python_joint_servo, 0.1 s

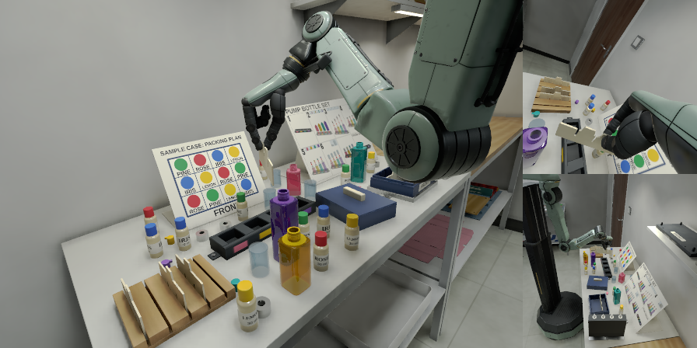R joints 0 4 123 42 -106 -52, 467 140 234, 3 8 -100, 31 95 9, 0, tips 20 47 148, 23 64 150, 8 54 75, -14 52 67. Torso joints 786. Base. Camera -135 324 378, 91 -26 -33, -30 -95 -7
arm.servo_j([0.005, 0.068, 2.149, 0.727, -1.856, -0.913])
arm.gripper.move(0.000)
arm.move_thumb(0.020, 0.047, 0.148)
arm.move_index(0.023, 0.064, 0.150)
arm.move_middle(0.008, 0.054, 0.075)
arm.move_ring(-0.014, 0.052, 0.067)
torso.move(0.786)
base.move(0.000, 0.000, 0.000)

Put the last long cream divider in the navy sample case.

arm.servo_j([0.141, 0.066, 2.149, 0.732, -1.863, -0.934])
arm.move_thumb(0.021, 0.056, 0.145)
arm.move_index(0.024, 0.054, 0.147)
arm.move_middle(0.008, 0.054, 0.076)
